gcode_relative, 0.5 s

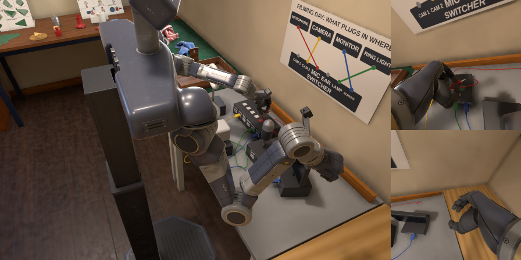R 443 -329 362, 24 35 -90, 82 -57 0, 29, tips 15 25 124, 23 69 126, 6 69 125, -10 40 66, -21 39 60. L 590 159 173, 18 -23 -96, -88 -48 -5, 0, tips 18 -35 106, 18 -56 108, 7 -45 62, -10 -43 56, -22 -42 51. Base. Camera -101 -713 1011, 26 70 -67, 93 -36 -1

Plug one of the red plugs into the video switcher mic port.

T2 G91 G1 X-33.8 Y42.2 Z-12.6 A1.9 B-0.7 C13.5 S0.0
